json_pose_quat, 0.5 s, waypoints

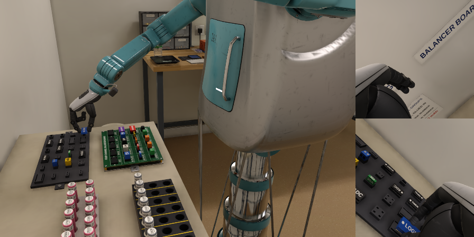R 474 -302 54, 0 0 -100, 100 0 0, 5, tips 15 33 124, 15 63 125, 6 44 66. L 517 -36 506, 0 0 -100, -100 0 0, 96, tips 15 12 123, 21 -106 124, 4 -106 125. Base. Camera 397 654 476, -23 -89 -39, -97 25 0
{"right": {"position": [0.474, -0.302, 0.054], "rotation": [0.002, -0.708, -0.706, 0.000], "gripper": 0.005, "thumb": [0.015, 0.033, 0.124], "index": [0.015, 0.063, 0.125], "middle": [0.006, 0.044, 0.066]}, "left": {"position": [0.517, -0.036, 0.506], "rotation": [0.001, -0.707, 0.707, -0.002], "gripper": 0.096, "thumb": [0.015, 0.012, 0.123], "index": [0.021, -0.106, 0.124], "middle": [0.004, -0.106, 0.125]}, "base": [0.000, 0.000, 0.000]}

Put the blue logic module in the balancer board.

{"right": {"position": [0.419, -0.313, 0.071], "rotation": [-0.002, -0.711, -0.703, -0.001], "gripper": 0.000, "thumb": [0.016, 0.047, 0.121], "index": [0.017, 0.052, 0.122], "middle": [0.006, 0.044, 0.063]}, "left": {"rotation": [0.001, -0.707, 0.707, -0.003]}}
